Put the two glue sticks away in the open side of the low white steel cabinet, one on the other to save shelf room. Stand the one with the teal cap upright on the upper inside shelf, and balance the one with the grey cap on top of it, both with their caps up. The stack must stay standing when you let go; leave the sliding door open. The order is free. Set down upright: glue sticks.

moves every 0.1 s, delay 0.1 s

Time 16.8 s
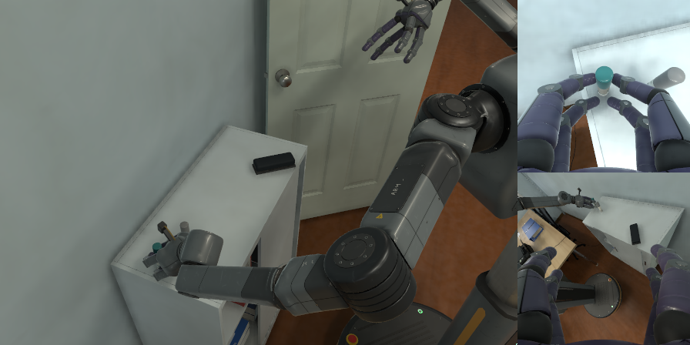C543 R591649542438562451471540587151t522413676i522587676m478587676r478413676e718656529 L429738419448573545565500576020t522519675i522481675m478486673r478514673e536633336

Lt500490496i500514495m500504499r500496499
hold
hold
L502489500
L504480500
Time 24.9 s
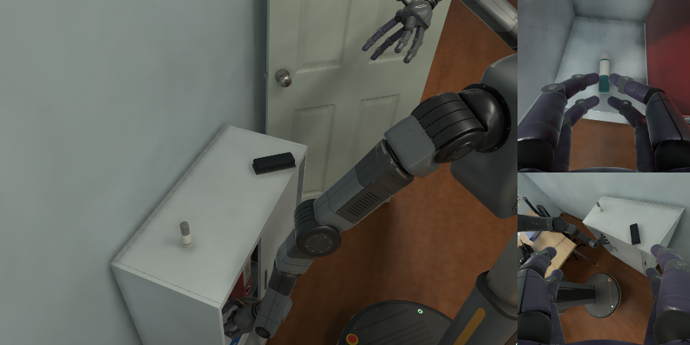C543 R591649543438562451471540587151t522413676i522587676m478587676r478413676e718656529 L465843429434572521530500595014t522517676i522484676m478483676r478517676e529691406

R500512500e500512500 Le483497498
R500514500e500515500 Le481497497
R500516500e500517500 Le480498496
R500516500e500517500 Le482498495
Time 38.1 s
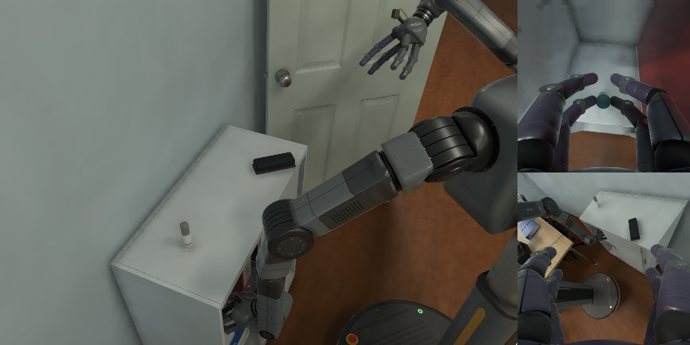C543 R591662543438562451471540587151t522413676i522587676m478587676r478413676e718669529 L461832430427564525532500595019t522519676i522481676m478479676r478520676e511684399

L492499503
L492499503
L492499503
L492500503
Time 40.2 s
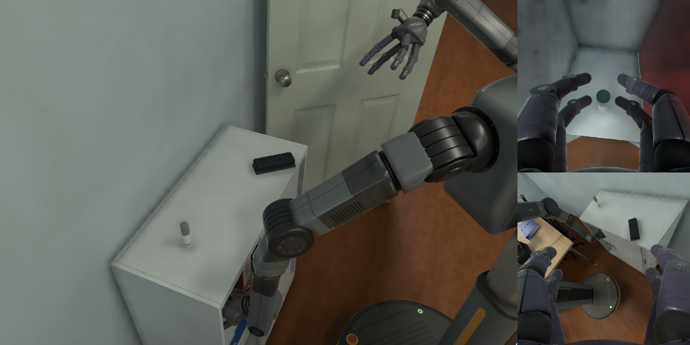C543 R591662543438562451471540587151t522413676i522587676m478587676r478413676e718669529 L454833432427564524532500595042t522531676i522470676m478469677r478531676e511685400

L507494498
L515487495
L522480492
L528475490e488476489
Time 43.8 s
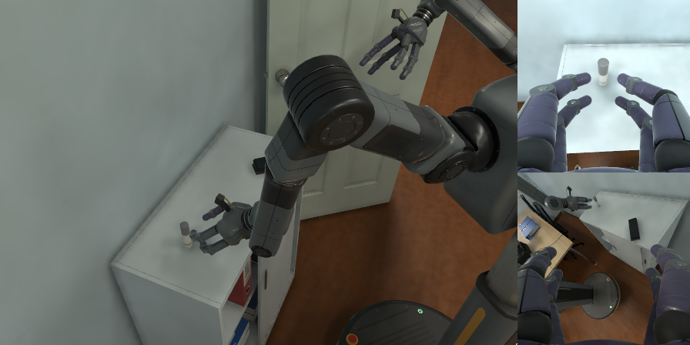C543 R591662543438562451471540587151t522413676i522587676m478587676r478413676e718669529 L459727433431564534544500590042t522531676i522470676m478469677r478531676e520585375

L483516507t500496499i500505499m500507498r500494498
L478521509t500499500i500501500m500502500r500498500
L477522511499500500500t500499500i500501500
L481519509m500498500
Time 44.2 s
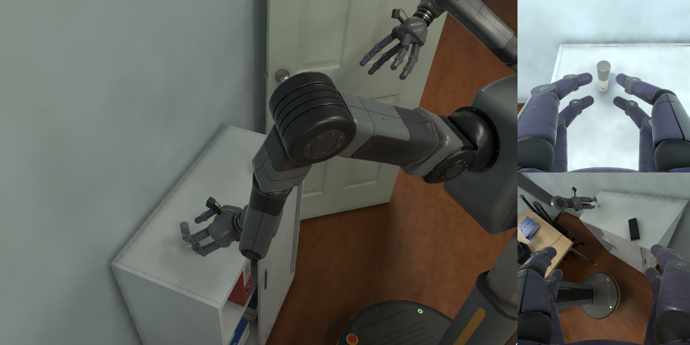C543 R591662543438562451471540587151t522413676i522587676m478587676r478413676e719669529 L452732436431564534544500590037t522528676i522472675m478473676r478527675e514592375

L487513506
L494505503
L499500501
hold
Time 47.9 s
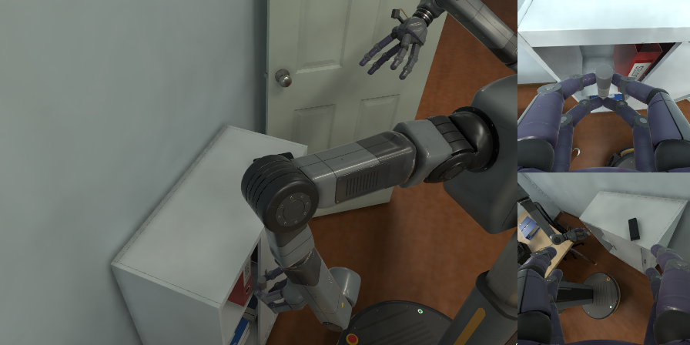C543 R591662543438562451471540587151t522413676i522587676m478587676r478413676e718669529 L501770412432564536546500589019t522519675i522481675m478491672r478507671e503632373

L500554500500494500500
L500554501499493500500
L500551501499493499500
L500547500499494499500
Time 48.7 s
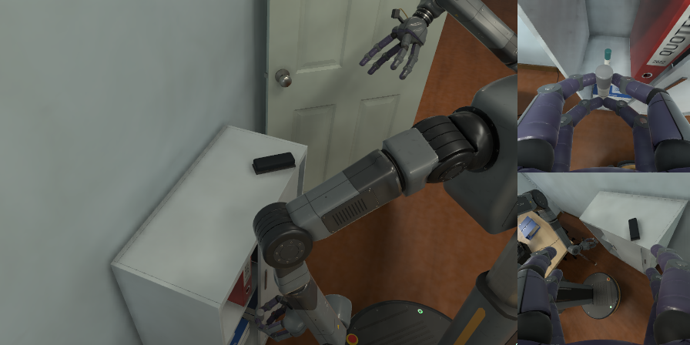C543 R591662542438562451471540587151t522413676i522587676m478587676r478413676e718669529 L500811412427564525532500595019t522519675i522481675m478491672r478507671e508673385

hold
hold
hold
L491500504
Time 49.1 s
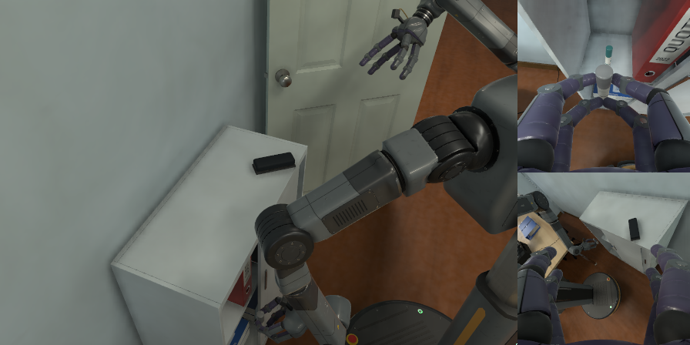C543 R591662543438562451471540587151t522413676i522587676m478587676r478413676e718669529 L500814412427564523530500595019t522519675i522481675m478491672r478507671e508673386

L481501508
L474501512
L469501514
L463501516
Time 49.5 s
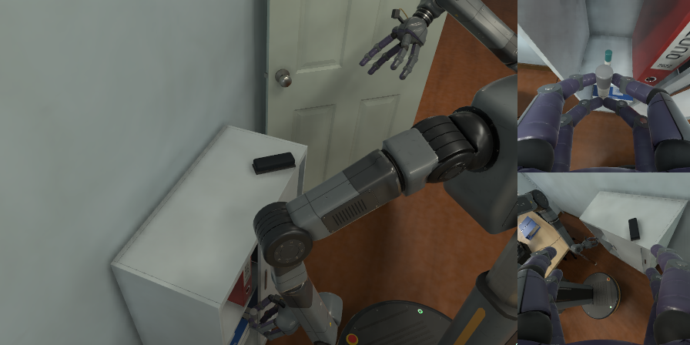C543 R591662543438562451471540587151t522413676i522587676m478587676r478413676e718669529 L493814416427564523530500595019t522519675i522481675m478491672r478507671e507672386

L460502517
L459502518
L460501517
L463501517
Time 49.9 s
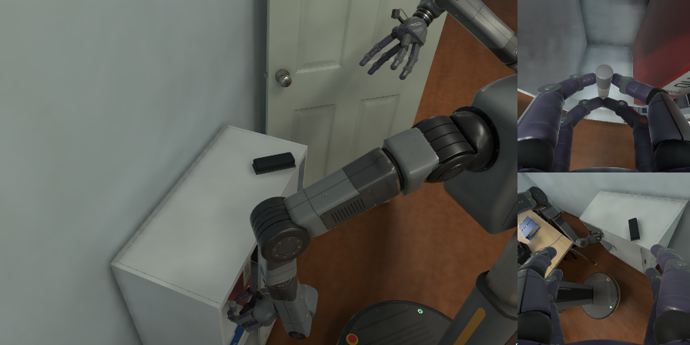C543 R591662543438562451471540587151t522413676i522587676m478587676r478413676e718669529 L476815423427564523530500595019t522519675i522481675m478491672r478507671e506670387

L468501514
L476503511
L483506508
L491509504
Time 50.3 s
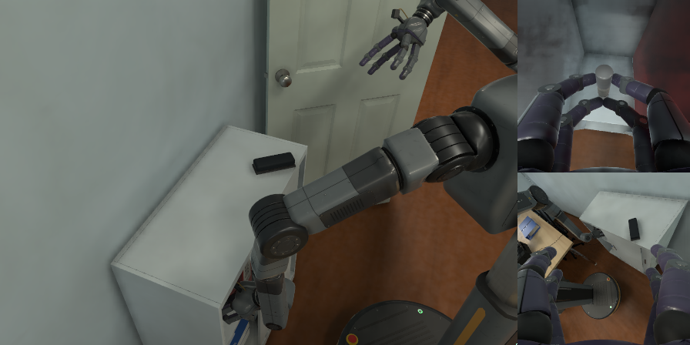C543 R591662543438562451471540587151t522413676i522587676m478587676r478413676e718669529 L461816429427564523530500595019t522519675i522481675m478491672r478507671e505670389

L497508501
L500504500
L501501500
hold
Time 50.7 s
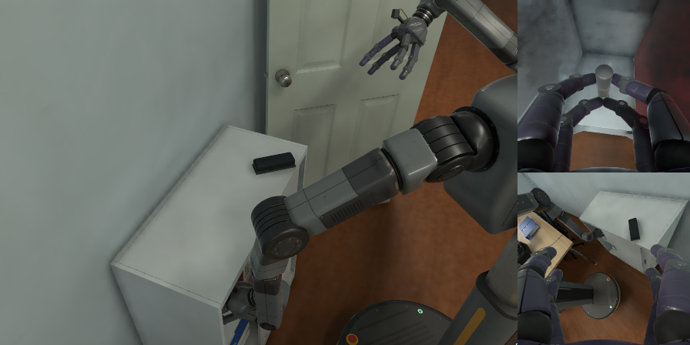C543 R591662543438562451471540587151t522413676i522587676m478587676r478413676e718669529 L459820430427564523530500595019t522519675i522481675m478491672r478507671e506673391

hold
Lt500495498i500507498m500501499r500499499
Lt499500500i500501500m500501500r500499500
Lt500502500i500499500m500498500r500501500
Lt500503500i500497500m500497500r500503500
Lt500503500i500496500m500496500r500504500
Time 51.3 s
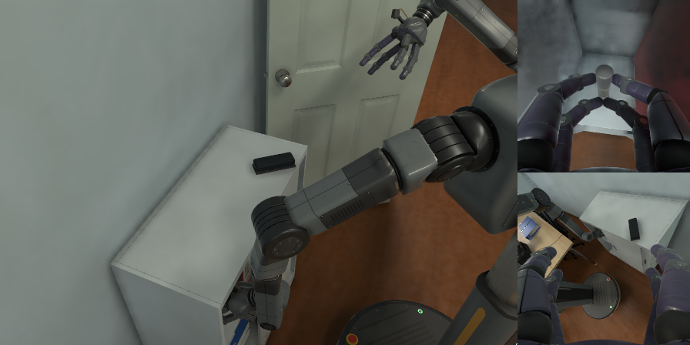C543 R591662543438562451471540587151t522413676i522587676m478587676r478413676e718669529 L459820430427564523530500595021t522520676i522480675m478491672r478508671e506673391

Lt500507500i500492500m500488502r500513502
Lt500515500i500484500m500478503r500523504
Lt500515500i500485500m500477503r500524503
Lm500483502r500518502
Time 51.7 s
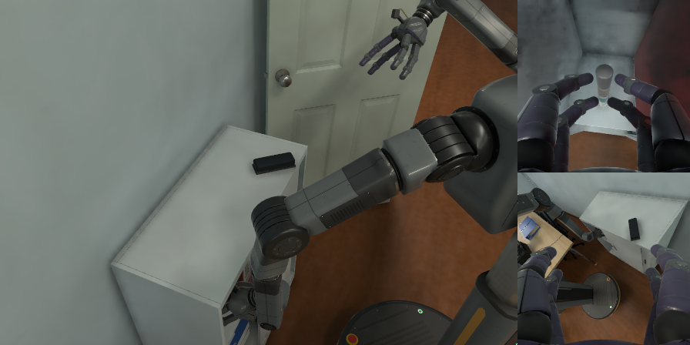C543 R591662543438562451471540587151t522413676i522587676m478587676r478413676e718669529 L459820430427564523530500595040t522530676i522471675m478478674r478521673e506673391

Lm500491501r500510501
hold
Lm500498500
L500499500
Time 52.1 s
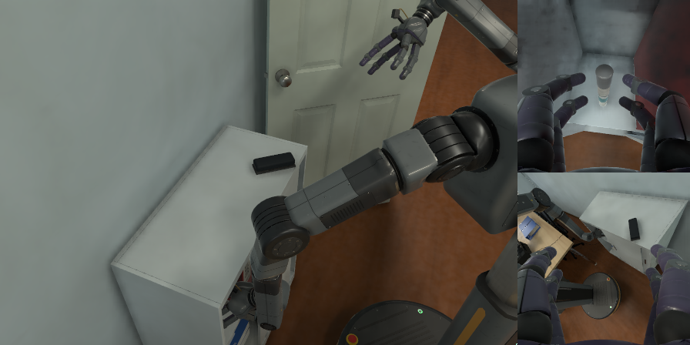C543 R591662543438562451471540587151t522413676i522587676m478587676r478413676e718669529 L459820430427564523530500595060t522539676i522461675m478461676r478539675e506673391

hold
L500499500
L500499500
L504496499
L510491497
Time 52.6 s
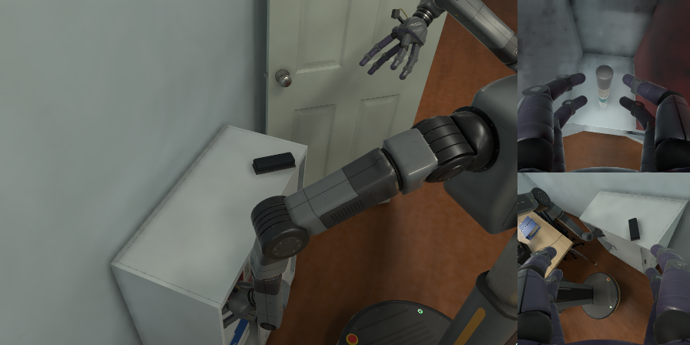C543 R591662543438562451471540587151t522413676i522587676m478587676r478413676e718669529 L459819430427564523530500595060t522540676i522460675m478461676r478539675e506673391

L519485494
L526479491
L534476489
L540475487
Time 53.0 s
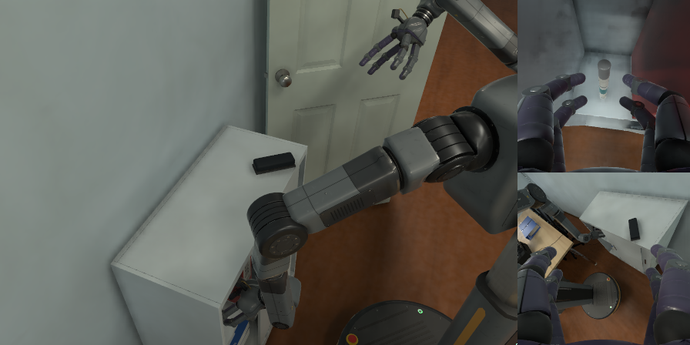C543 R591662543438562451471540587151t522413676i522587676m478587676r478413676e718669529 L469811427427565523530500595060t522540676i522460675m478461676r478539675e504667387

L543476486
L543479486
L538482488
L530486490
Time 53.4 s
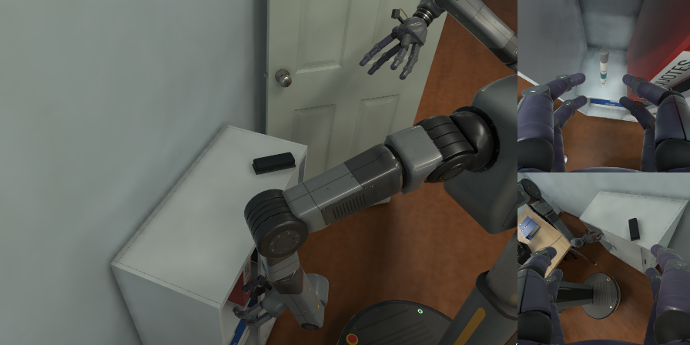C543 R591662543438561451471540587151t522413676i522587676m478587676r478413676e718669529 L487801421427565523530500595060t522540676i522460675m478461676r478539675e503660383

L519492494
L509497497
hold
hold
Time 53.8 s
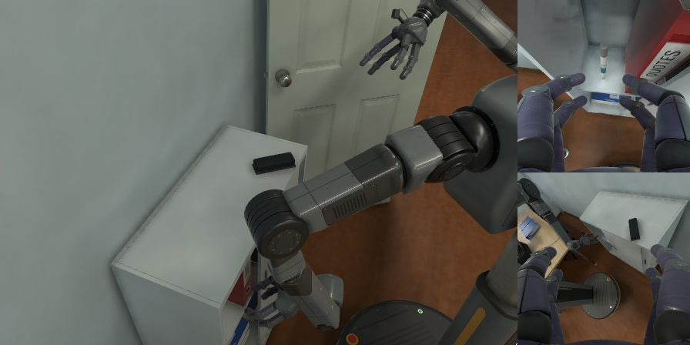C543 R591662542438562451471540587151t522413676i522587676m478587676r478413676e718669529 L494798419427564523530500595060t522540676i522460675m478461676r478539675e503659381

hold
hold
hold
hold
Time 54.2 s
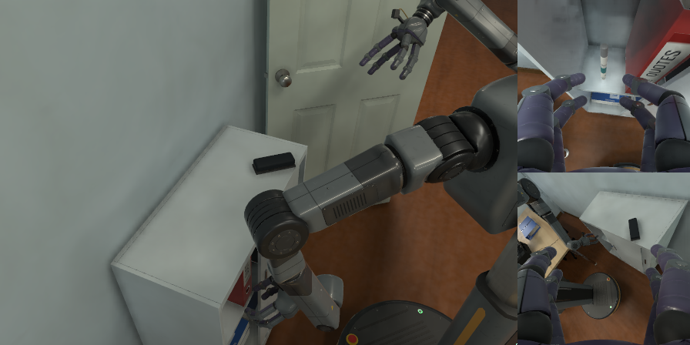C543 R591662543438562451471540587151t522413676i522587676m478587676r478413676e718669529 L494798419427564523530500595060t522540676i522460675m478461676r478539675e503659381

hold
hold
hold
hold
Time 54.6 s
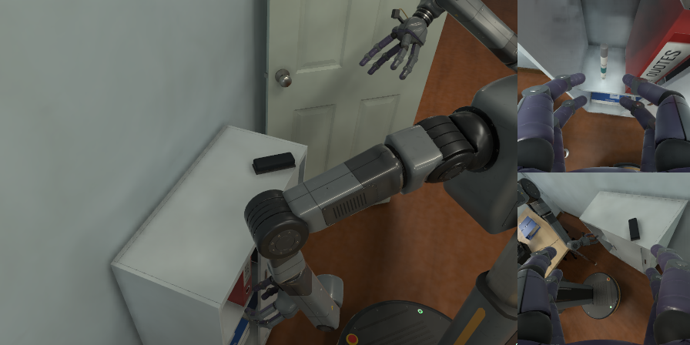C543 R591662543438562451471540587151t522413676i522587676m478587676r478413676e718669529 L494798419427564523530500595060t522540676i522460675m478461676r478539675e503659381

done
